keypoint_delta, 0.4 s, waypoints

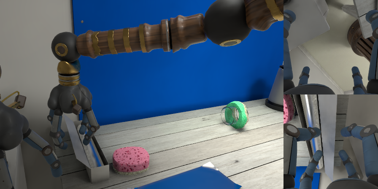R -207 358 653, -2 100 6, -93 -4 35, 72, tips 0 -46 179, 46 0 179, 0 45 179, -46 0 179. L -257 314 347, 0 100 0, 74 0 67, 195, tips 0 110 179, 110 0 179, 0 -110 179, -110 0 179. Camera 455, 1 31 95, 100 -3 0

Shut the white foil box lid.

R523509509494501503503500499t500501500i500500500m500500500r501500500 L500500500501500500501500500
